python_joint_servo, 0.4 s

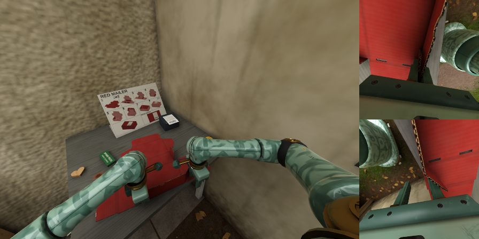R joints 58 53 -70 119 97 -108 8, 402 -230 28, 1 1 -100, 100 -4 1, 45. L joints 60 9 -70 93 98 -128 28, 426 -5 27, -1 0 -100, -100 2 1, 7. Torso joints 302. Base. Head -26 34. Camera 160 -39 557, 75 -36 -56, -43 -90 0
right.servo_j([1.012, 0.921, -1.218, 2.076, 1.695, -1.883, 0.148])
right.gripper.move(0.045)
left.servo_j([1.051, 0.153, -1.230, 1.625, 1.712, -2.230, 0.494])
left.gripper.move(0.007)
torso.move(0.302)
base.move(0.000, 0.000, 0.000)
head.move(-0.448, 0.588)

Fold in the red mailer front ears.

right.servo_j([1.070, 0.781, -1.247, 1.971, 1.712, -1.929, 0.200])
right.gripper.move(0.046)
left.servo_j([1.050, 0.153, -1.229, 1.626, 1.714, -2.230, 0.488])
